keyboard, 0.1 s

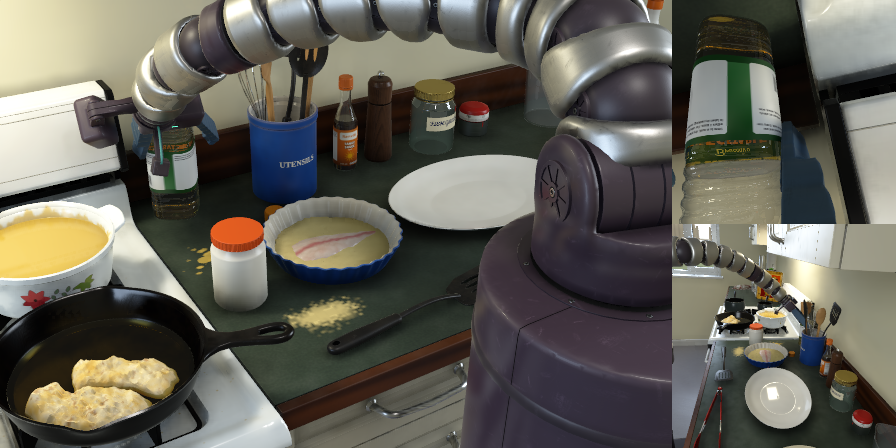R -320 622 1299, -30 68 67, -91 0 -41, 105. Camera 746, 0 51 86, 100 -1 0

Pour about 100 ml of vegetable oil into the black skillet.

-
